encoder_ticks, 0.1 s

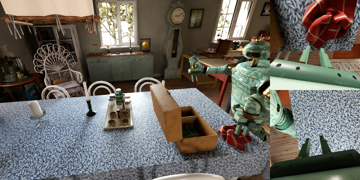R joints 76 50 -36 112 155 -135 5, 469 -211 178, -12 44 -89, 96 27 0, 31. L joints 130 101 -107 134 132 -120 -13, 351 416 104, 0 0 -100, -100 -2 0, 31. Torso joints 177. Base. Camera 857 1073 683, 16 -88 -44, -99 -17 -3
2916,2619,1637,3325,3806,517,2100,31,3526,3192,833,3576,3552,683,1896,31,177,0,0,2048

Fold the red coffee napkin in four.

2918,2620,1637,3325,3808,517,2101,31,3572,3210,773,3577,3527,680,1782,31,177,0,0,2048
